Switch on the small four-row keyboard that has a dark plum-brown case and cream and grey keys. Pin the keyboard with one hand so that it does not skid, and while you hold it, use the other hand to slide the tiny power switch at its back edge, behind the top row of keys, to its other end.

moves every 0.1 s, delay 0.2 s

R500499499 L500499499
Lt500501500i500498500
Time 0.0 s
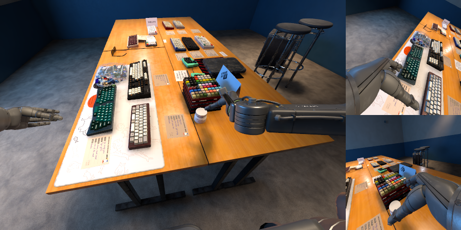C546 R538583356450566557570492571081t513490603i518589604m503590605r489590602l476588586e614546292 L407578332571558541569460439081t513510603i518411604m503411605r489410602l476412586e371566230

Lt500507497i500492496m500495498r500498499
Lt500514493i500488493m500490494r500492496l500496497
Lt499517489i500483489m500483488r500488493l499491493
Lt500514489i500485489m500487491r500483488l498485486
R501500499 Lt500507493i500489491m500491493l498487488
Lt500503496i500494494m500494496r500492493
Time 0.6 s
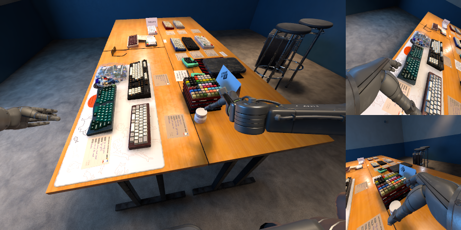C546 R538583356450566557570492571081t513490603i518589604m503590605r489590602l476588586e614546292 L406578332571558541569460439081t512526595i518398598m503397597r489400597l476408583e371566230

Li500497496
Lt500501499m500498498l499497496
Rt506503501i500503499m500501500 Ll499497496
Rt531522501i501508497m500508499r500503499
Rt548548489i503520488m500521494r499511496l498504498
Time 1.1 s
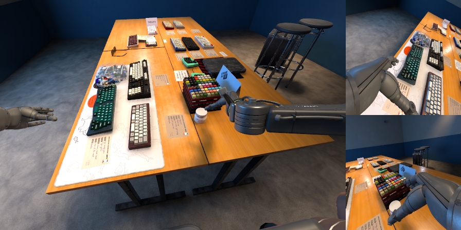C546 R538583356450566557570492571081t513490603i518589604m503590605r489590602l476588586e614546292 L407578332571558541568460439081t512531589i518390590m503389591r489389588l475398573e371566230

Rt541569472i504526481m500528489r497523487l495508494
Rt508573461i504523481m500525486r496525483l492513489
Rt488551470i502513487m500517487l492512488
Rt483527484i501504496m501508493l495506494
Rt492508494i499500500m500501499r500503497l498502498
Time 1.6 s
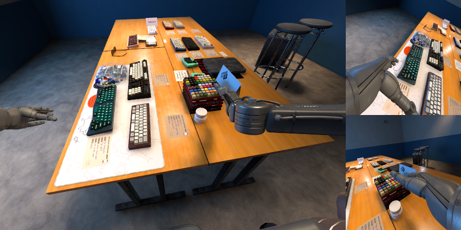C546 R538583356450566557570492571037t563569574i522615587m503622593r486615588l470597579e614547292 L407578332571558541568460439081t512531589i518390589m503389591r489389588l474397572e371566230

Rt496496504i494481514m500478514r500493506l499499500
Rt493483510i492452522m499439514r502458518l502480511
Rt485471510i494435515m501418484r505424500l509446507
Rt476464501i498450504m502438460r506428467l513437481
Rt476469494m502473462r503460455l510458463
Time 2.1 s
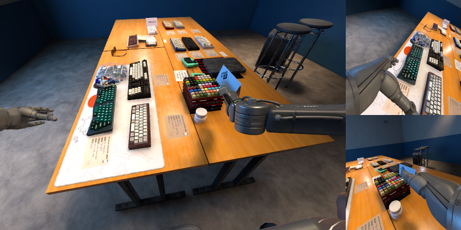C546 R538583356450566557570492571000t545574572i515583606m503581605r487591600l469587585e614547292 L407578332571558541568460439081t512531589i518390589m503389591r489389588l474396572e371566230

Rt485480496l507486472 Ll500498498
Rt493492497i500497499
Rt497496498i500496499l501500496 Li500501501m500501501l500500501
R497499501501498499500t498498498i500496499 L503501499502503502500t500496504i500505504m500505504r500505504l501504505
R492500503501495498500 L507503500504507505500i500505504m500505504
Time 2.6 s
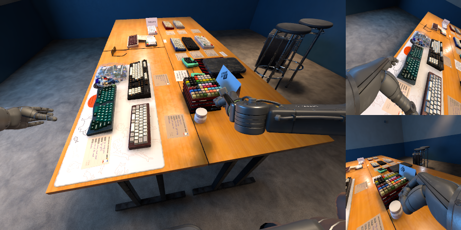C546 R538583356450566557570492571000t519539569i514544606m505536563r491534556l481532553e614546292 L407578332571558541568460439081t512531589i518390589m503389591r489389588l474395570e371566230

R487499506502491496500l500500499 L512506502506512508500t500496503i500504504m500505504r500505504l501504504
R482498509503488495500 L516508504508515511500t500498502i500504504m500504504r500504503l501502502
R479496510503486494500 L519508505509518512500t500498502
R478495511503485494500 L520508505510520513500t500498501
R477493510503484494500 L521508505510520514500i500502500m500501500r500501501
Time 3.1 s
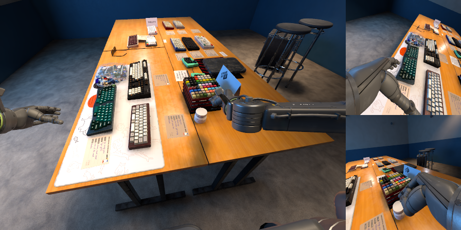C546 R534583358448567554563488576000t518537568i514541605m505536563r491534556l482532550e613546293 L410580333570561537564469429081t513526594i518396595m503396597r489396593l476400576e371567230

R477492511504484494500 L521508504510520514500t500497501i500503501m500502500
R476492511504484494500 L521508504510520514500t500499501i500500499m500500499
R477491511504484494500 L521508504510521514500t500499501i500501501m500501501
R476491511503484493500e490489511 L521508505510521514500t500492504i500505502m500503501
R476491511503484493500 L521508505510521514500t501483507i500510504m500506502
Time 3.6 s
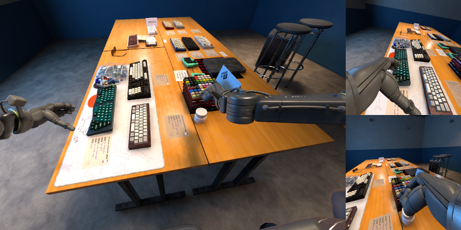C546 R525581362443569545545480587000t518537568i514541605m505536563r491534556l481532550e610545297 L417584335567570527546489412081t513524595i518399596m503398597r489397594l476400576e373573234

R476492511503484493500 L521508505511520513500t500502499i500497499m500498499
R476493511504484494500 L521508504510520513500m500496499
R477494511504484494500 L521508504511521513500
R477495511504484494500 L522508504510521514500
R477498511503485494500 L522508504510521514500
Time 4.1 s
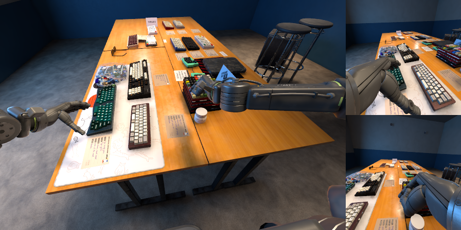C546 R516578366441573536524473593000t518537568i514541605m505536563r491534556l481532550e606541301 L425587337559578519521508403081t513521597i518399597m503398598r489397594l476400576e375578239

R476500511503485494500 L521508504510520514500
R476502511504484494500 L521509504510520514500
R476504511504484494500e480491515 L521509504511520514500
R476507511504484494500e480492515 L522510504511521514500
R476510511503484493500 L522509504511521514500
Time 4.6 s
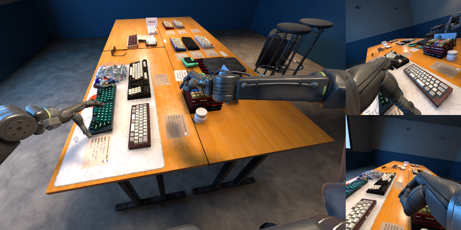C546 R507578371441576527502468595000t518537568i514541605m505536563r491534556l481532550e601539306 L433591338549586515492522403081t513523596i518398597m503397598r489397594l476400576e377582244

R476513510503485493500 L522511504510521514500
R476516511503485493500 L522511504510520514500
R476520511504485494500 L521511504510520514500
R476523511504484494500 L522511504510520513500
R476526511504484494500 L521512503510520513500
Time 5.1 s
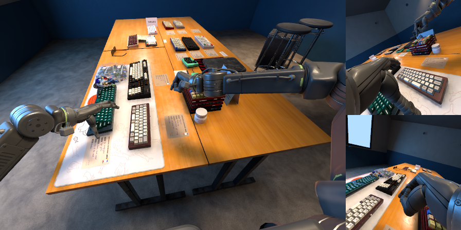C546 R497583375443581518480465592000t518537568i514541605m505536563r491534556l481532550e593536312 L440596340536592516461530413081t513523596i518398597m503397598r489397594l476400576e381585250

R476529511503484494500 L521512503510520513500
R475532511503485494500 L522513503510521514500
R475535510503485494500 L522513503510521514500
R476538510504485493500 L522514504510521514500
R476539510504485493500 L522515503510520514500
